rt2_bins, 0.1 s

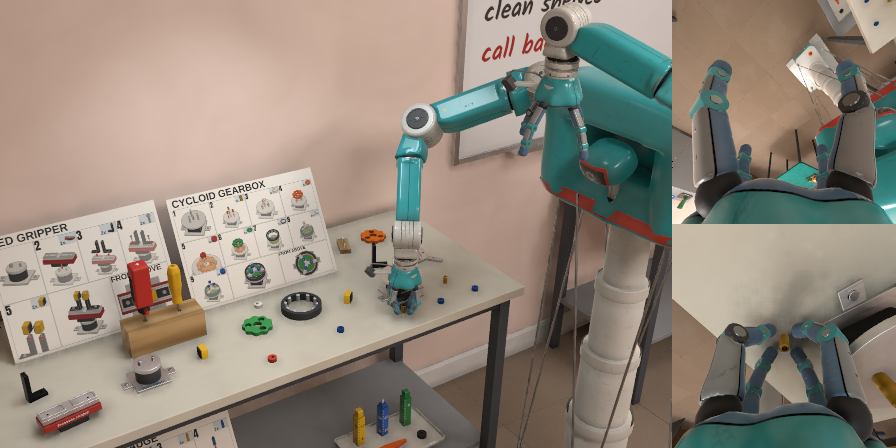R 406 -339 17, -1 -4 -100, -98 -21 2, 27, tips 0 -20 123, 20 0 123, 0 20 123, -20 0 123. L 409 92 607, 0 0 -100, 0 -100 0, 126, tips 0 73 123, 73 0 123, 0 -73 123, -73 0 123. Base. Camera 1492 1047 1151, -48 -75 -45, -84 54 -1

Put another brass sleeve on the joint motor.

0 128 128 128 128 128 128 232 128 131 126 123 128 124 128 123 124 132 128 124 128 128 128 128 128 128 0 128 128 128 128 128 128 128 128 128 128 128 128 128 128 128
